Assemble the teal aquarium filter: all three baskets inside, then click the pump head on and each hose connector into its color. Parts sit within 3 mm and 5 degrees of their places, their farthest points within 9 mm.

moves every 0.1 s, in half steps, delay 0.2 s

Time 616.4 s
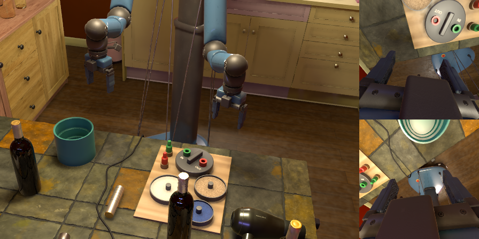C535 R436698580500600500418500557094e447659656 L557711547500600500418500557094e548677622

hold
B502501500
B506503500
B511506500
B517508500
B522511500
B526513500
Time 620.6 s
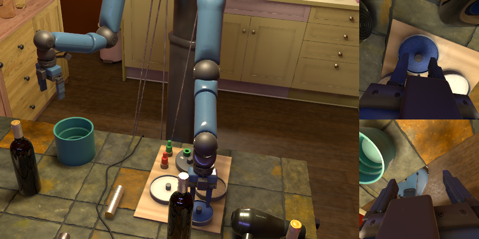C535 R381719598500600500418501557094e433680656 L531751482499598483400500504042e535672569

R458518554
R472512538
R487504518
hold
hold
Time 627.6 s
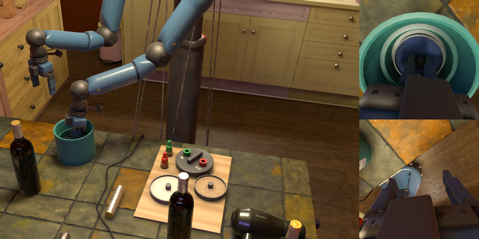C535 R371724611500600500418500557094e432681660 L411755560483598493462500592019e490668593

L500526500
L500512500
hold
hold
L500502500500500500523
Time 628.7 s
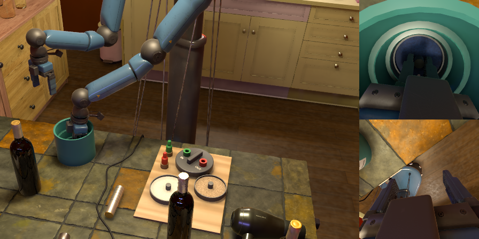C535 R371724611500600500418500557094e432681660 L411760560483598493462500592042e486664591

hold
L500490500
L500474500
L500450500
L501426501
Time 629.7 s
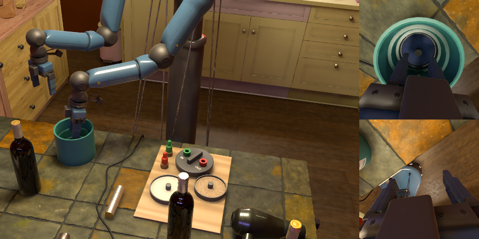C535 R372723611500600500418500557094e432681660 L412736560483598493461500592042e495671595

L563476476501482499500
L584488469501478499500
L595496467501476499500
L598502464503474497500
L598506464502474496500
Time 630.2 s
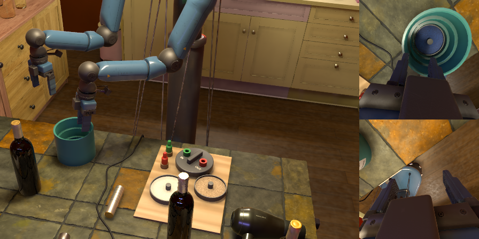C535 R371724611500600500418500557094e432681660 L430729553485599491446499584042e508677597

L597510462500474497500
L597514462500474497500
L598516464501474499500
L598516464500474500500
L598518464499474499500
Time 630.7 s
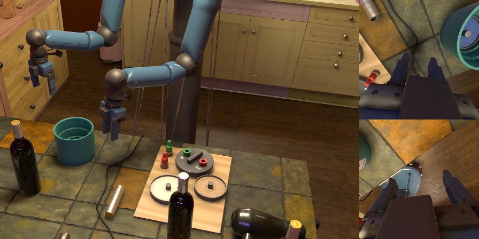C535 R371724611500600500418500557094e432681660 L454732544489599490428499570042e524682601

L597518465500474497500
L596518464500474497500
L596520464499474499500
L597520465499474499500
L598518467499474499500
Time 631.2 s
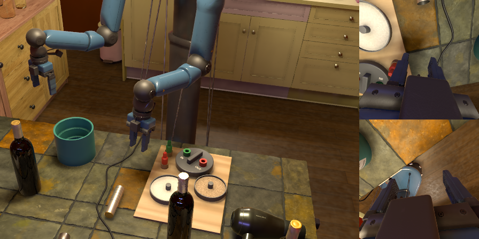C535 R372724611500600500418500557094e432681660 L481737534492599488413499550042e533683606

L598518464499474499500
L598518464499474499500
L598518467499476499500
L598518467497474500500
L598518467497474500500
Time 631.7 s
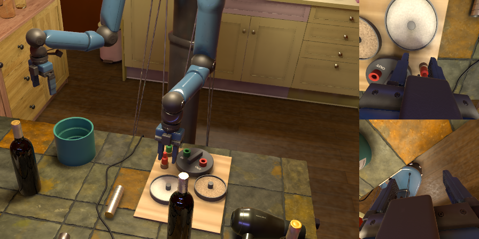C535 R372724611500600500418500557094e432681660 L508742524496599486404500527042e536683608

L598516467499474499500
L594516468499476499500
L587518469497478500500
L570520477497480500500
L546520484499486499500
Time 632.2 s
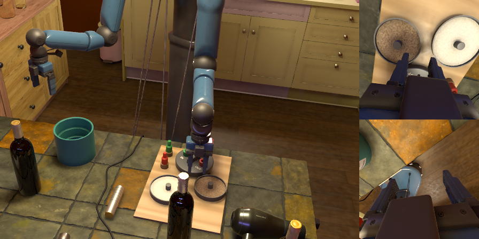C535 R372724611500600500418500557094e432681660 L535747516499599484400499503042e538683604

L523516492499492499500
L509506497
hold
hold
hold
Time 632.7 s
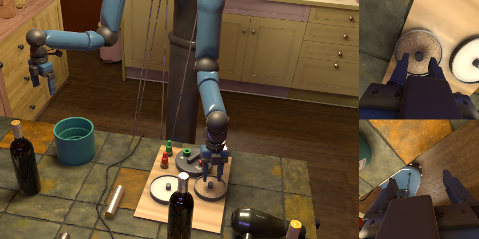C535 R371724611500600500418500557094e432681660 L544751513500598483400499494042e538683602

hold
L499518499
L497534500
L499538501
L501532501
L501518501
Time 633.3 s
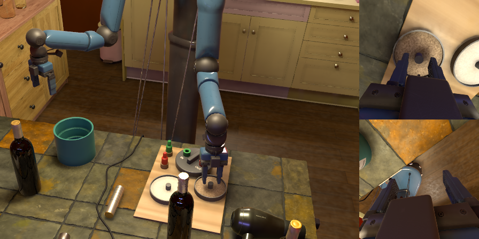C535 R372724611500600500418500557094e432681660 L544757513501598483400499494042e538683601

hold
hold
L499500501501500499460
L500500500501500499460
L500498500500500500460
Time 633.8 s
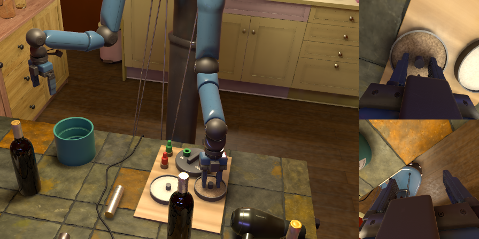C535 R372724611500600500418500557094e432681660 L544759513501599483400500494042e538683600

hold
L500500500500500500464
hold
hold
hold
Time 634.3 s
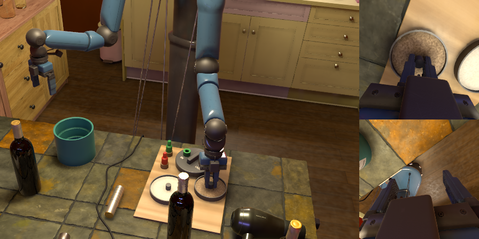C535 R371724611500600500418500557094e432681660 L544759513501599483400500494019e538683600

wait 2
L502484496500502500500
L502468490500506500500
L498458480500510500500
L488454476501512499500
L461452485501516499500
L433456503501520499500
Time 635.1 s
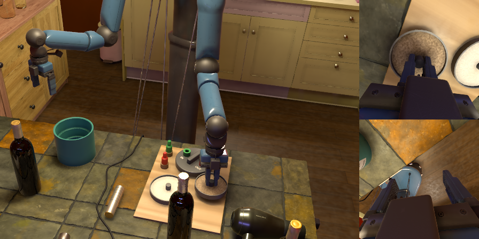C535 R372723611500600500418500557094e432681660 L543751509500599484400500500019e538682598

L415460521500522500500
L407460531501524501500
L404462536503524500500
L404466539503524500500
L404470539501526501500
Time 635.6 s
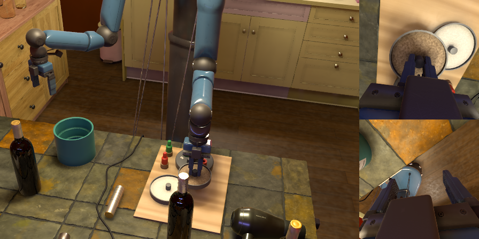C535 R371724611500600500418500557094e432681660 L520740514498599485402501522019e535683602

L403472540501526501500
L404472542501524501500
L403474543501524501500
L403474543501526501500
L403476543501526501500
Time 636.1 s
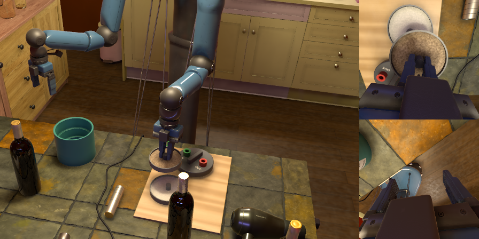C535 R372724611500600500418500557094e432681660 L493732526494599487410501544019e533683604

L401478542500524503500
L401480542500524503500
L401482542500526500500
L400484540500526500500
L399488542500524503500
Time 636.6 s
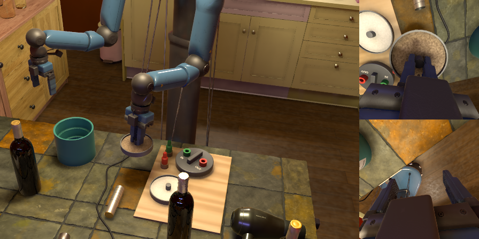C535 R372724611500600500418500557094e432681660 L469727537491599489422500562019e526682601

L399490542500524503500
L400490540500526503500
L399492539500526503500
L399494539499524501500
L400496540499524501500
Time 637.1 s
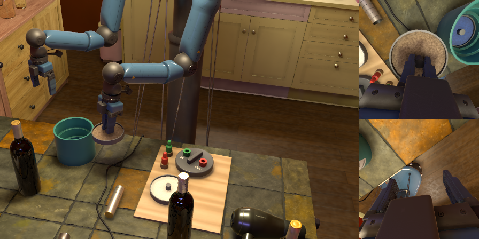C535 R371724611500600500418500557094e432681660 L441725548488599491439500579019e512678597

L403498538500524503500
L412498535500522503500
L432498527500516503500
L454500519499512501500
L479502509
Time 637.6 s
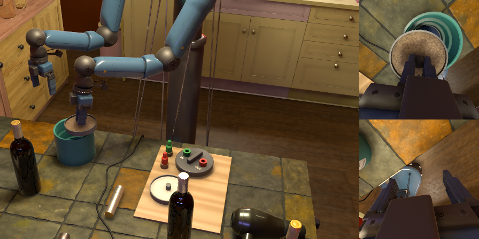C535 R371724611500600500418500557094e432681660 L414725559485599493459500591019e496671595

hold
hold
hold
hold
hold
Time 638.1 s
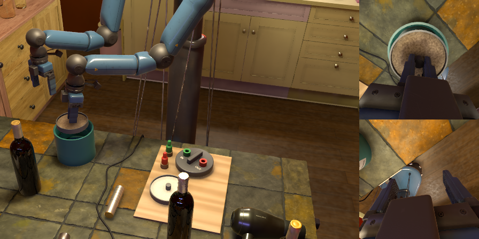C535 R372724611500600500418500557094e432681660 L411725560485599493461500592019e494670595

L500516500
L501536501500500503500
L503552500
L503562500500500500500
L500556500
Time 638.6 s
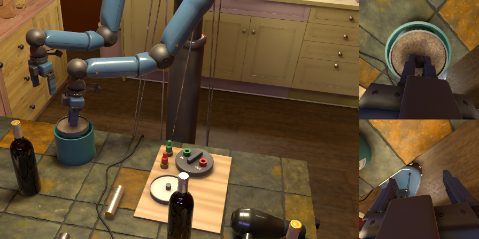C535 R371724611500600500418500557094e432681660 L411733560484598493461500592019e495671595

L499544501
L500540500
L500540500
L500534500
L501526501
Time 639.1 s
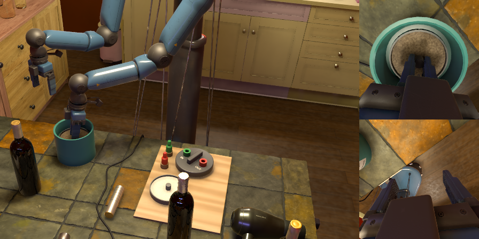C535 R371724611500600500418500557094e432681660 L411748560484599493461500592019e492669594

L501514501
hold
hold
L500500500500500500523
hold
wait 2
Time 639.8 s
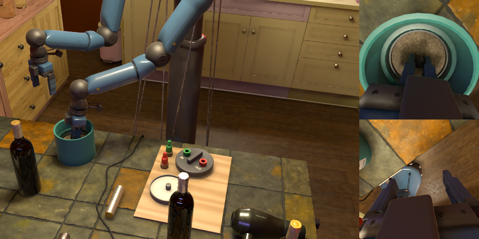C535 R372724611500600500418500557094e432681660 L411750560484598493461500592019e491668593

hold
hold
L500496500
L500480500
L501462501
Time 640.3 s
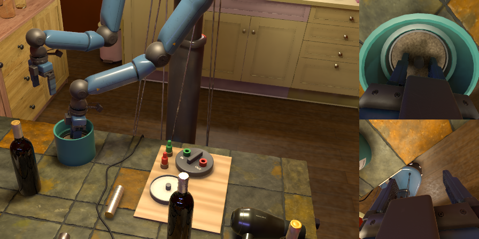C535 R371724611500600500418500557094e432681660 L411750560484598493461500592042e491668593

L501440501
L503426500
L507434496500498500500
L519452490500494500500
L542468477501486499500
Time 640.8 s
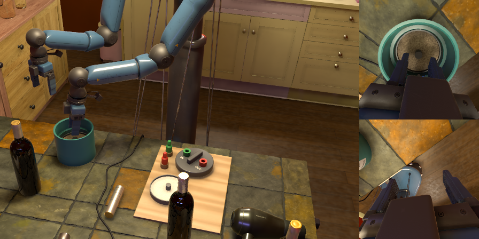C535 R371724611500600500418500557094e432681660 L412735560484598493461500592042e495671595

L567478463501482499500
L586490454501478499500
L593500450501476499500
L596506450500476497500
L596512450500476497500
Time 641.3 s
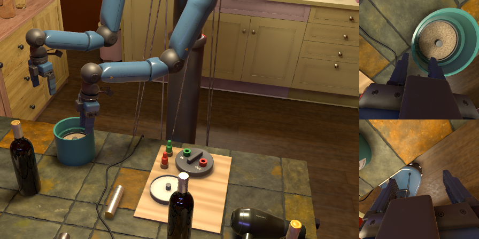C535 R371724611500600500418500557094e432681660 L430729550486599492445499584042e507676595

L594518448499476499500
L592520448499476499500
L593524450500476500500
L593528450500476500500
L592530451499476499500
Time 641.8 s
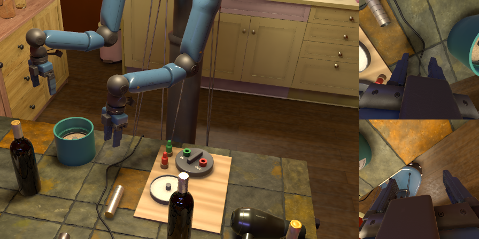C535 R371724611500600500418500557094e432681660 L456734535489599489428499569042e521681597

L590532452499476499500
L590532452499476499500
L592530451499476499500
L593528450499474499500
L592526451497476500500
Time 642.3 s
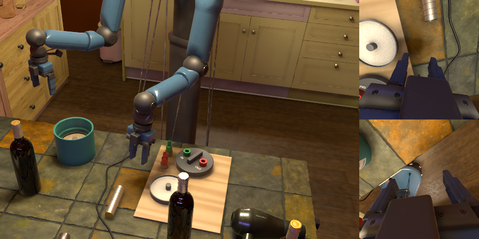C535 R371724611500600500418500557094e432681660 L484744520492599486412500548042e528682598

L586520454497478500500
L576518461497480500500
L554518470499484499500
L532520481500490500500
L513512490
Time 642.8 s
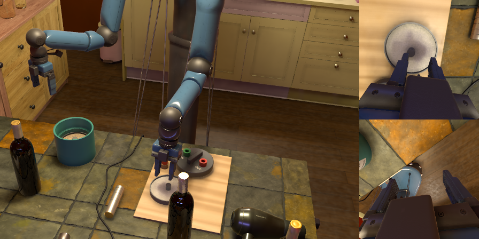C535 R372723611500600500418500557094e432681660 L504750510495599484405500531042e532681595

L503504497499498499500
hold
L500498503
hold
L500502500
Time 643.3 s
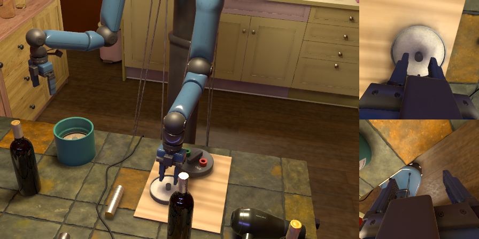C535 R371724611500600500418500557094e432681660 L505751509495598483405500530042e532681594

L500518500
L500532500
L500536500501500501500
L500530500
L501518501
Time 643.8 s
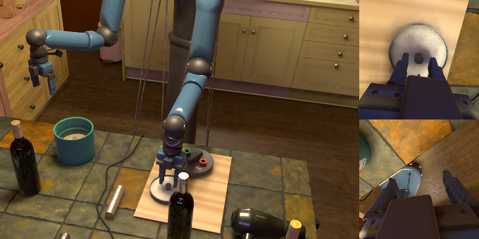C535 R371724611500600500418500557094e432681660 L505757509495599484405500530042e531681593

hold
hold
L499498501500500500460
L499500501500500500460
L500500500500500500460
hold
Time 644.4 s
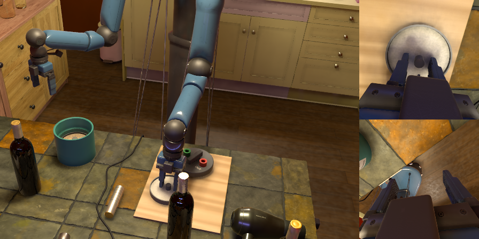C535 R372724611500600500418500557094e432681660 L505759509495599484405500530042e531681593

L500498500500500500473
hold
hold
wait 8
L496484504500502500500
L486468508500506500500
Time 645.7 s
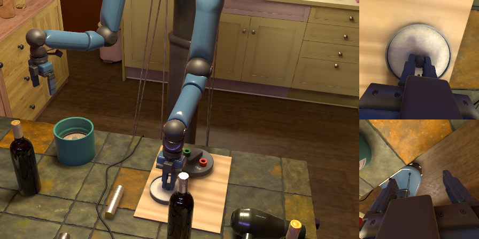C535 R371724611500600500418500557094e432681660 L505759509495599484405500530019e531681592

L461462523500512500500
L436462537501518499500
L420458544501522499500
L413456548500524500500
L413454548501524501500
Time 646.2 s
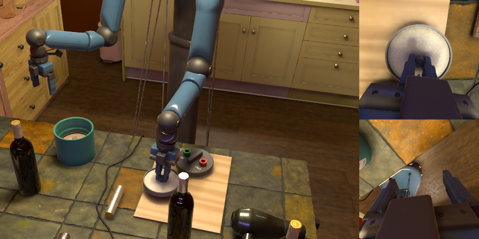C535 R372724611500600500418500557094e432681660 L492749516493599485409500542019e530682597

L413450548503524500500
L414448546503524500500
L414448546500524500500
L414448546500524500500
L411450546501524501500
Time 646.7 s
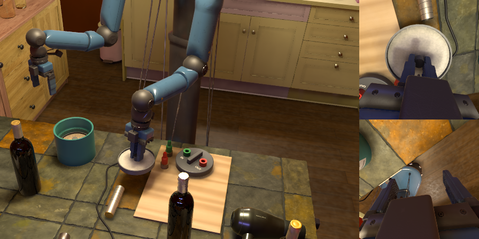C535 R372724611500600500418500557094e432681660 L468736530491599487421501562019e525681598

L410458548501524501500
L408462549501524501500
L407470550501524501500
L406480552500524500500
L404488553499524501500
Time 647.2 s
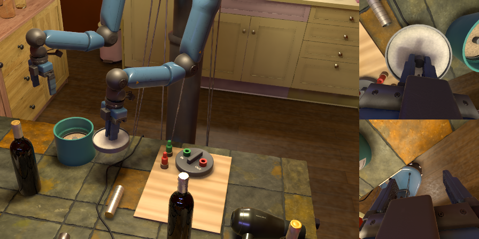C535 R371724611500600500418500557094e432681660 L443725543488599490437500578019e514679596

L404492553500524503500
L407498550500524503500
L414502546500522503500
L434504535499516501500
L456506523500512500500
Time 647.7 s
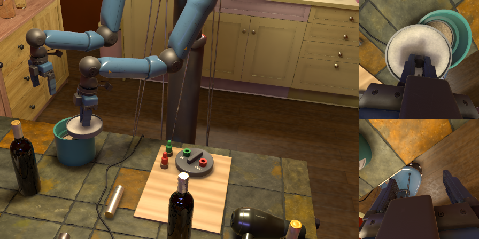C535 R371724611500600500418500557094e432681660 L419724556485599492455500589019e498673595

L480504511
hold
hold
hold
hold
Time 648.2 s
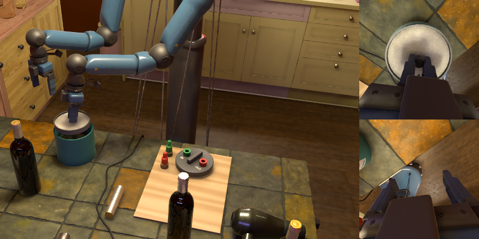C535 R371724611500600500418500557094e432681660 L411725560485599494461500592019e494670595

L500514500
L500528500
L501534501500500503500
L501536501
L503540500500500500500
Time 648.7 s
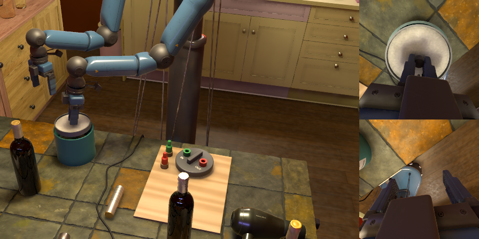C535 R371724611500600500418500557094e432681660 L411730560484599494461500592019e494671595

L500542500
L500536500
L500526500
L500512500
hold
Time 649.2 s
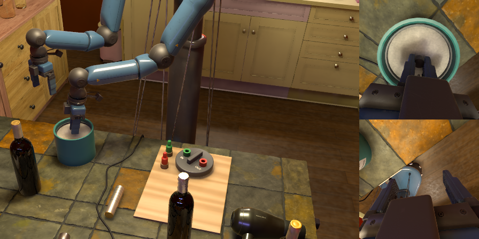C535 R371724611500600500418500557094e432681660 L411740560484599494461500592019e494670594

hold
L501500501500500500523
hold
hold
hold
hold
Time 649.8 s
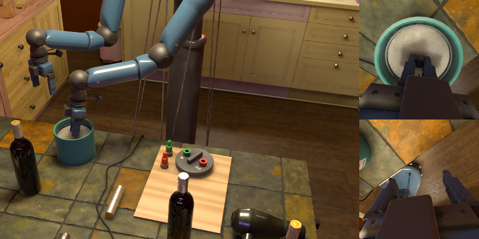C535 R371724611500600500418500557094e432681660 L411741560484599494461500592021e494670595

L500498500
hold
hold
L500490500
L500472500
L506460500
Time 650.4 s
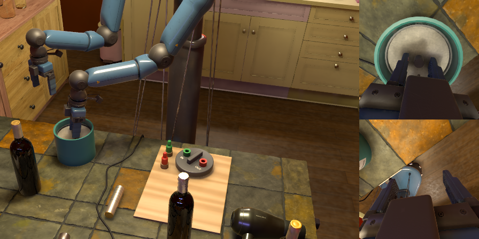C535 R371724611500600500418500557094e432681660 L411740560484599494461500592042e494670595

L513458499500498500500
L535464497501496499500
L565472493503494497500
L589484492503492497487
L602494488503490497500
